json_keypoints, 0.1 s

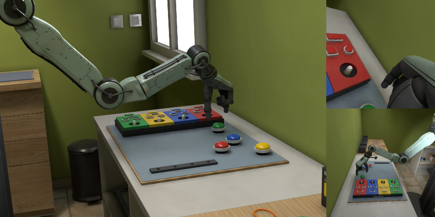R 713 293 89, 0 1 -100, 64 77 1, 58, tips 19 3 149, 19 109 150, 8 52 90, -13 48 79. Base. Camera 678 -1611 572, -9 97 -24, 100 8 -5
{"arm": {"points": [713.4, 292.5, 209.1, 688.2, 263.4, 88.9, 738.4, 323.4, 89.3], "thumb": [19.3, 3.1, 148.7], "index": [19.3, 108.8, 150.1], "middle": [7.8, 52.1, 89.6], "ring": [-13.3, 48.4, 79.4]}, "base": [0.0, 0.0, 0.000]}

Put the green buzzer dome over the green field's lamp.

{"arm": {"points": [716.9, 283.3, 197.5, 691.5, 253.7, 77.4, 742.7, 312.8, 77.6], "thumb": [19.4, 2.8, 148.7], "index": [19.3, 109.0, 150.1], "middle": [7.8, 52.1, 89.7], "ring": [-13.3, 48.9, 78.8]}}
